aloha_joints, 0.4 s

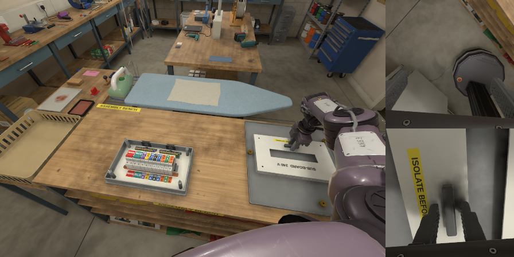R joints 62 56 -102 21 -61 25 3, 409 -672 904, 0 0 -100, -87 50 0, 28. L joints 4 127 -7 117 -69 32 132, 367 430 1221, 0 0 -100, 22 -98 0, 110. Torso joints 889. Base. Head -21 49. Camera 128 -29 1597, 62 -23 -75, -35 -94 0
[0.072, 2.222, -0.129, 2.044, -1.205, 0.552, 2.301, 1.00, 1.090, 0.975, -1.781, 0.367, -1.056, 0.444, 0.061, 0.25, 0.889, 0.000, 0.000, 0.000, -0.359, 0.850]

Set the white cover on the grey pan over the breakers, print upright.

[0.071, 2.222, -0.129, 2.044, -1.205, 0.552, 2.301, 1.00, 1.092, 0.976, -1.780, 0.368, -1.058, 0.443, 0.061, 0.00, 0.889, 0.000, 0.000, 0.000, -0.359, 0.850]
